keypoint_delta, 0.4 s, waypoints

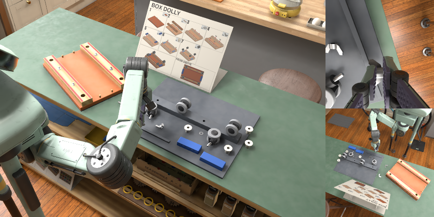R -66 924 892, 1 100 0, -77 1 -63, 8. Base. Camera 1894, 2 69 72, 100 -2 0

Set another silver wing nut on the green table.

R432498566479500502518500498 B500500500
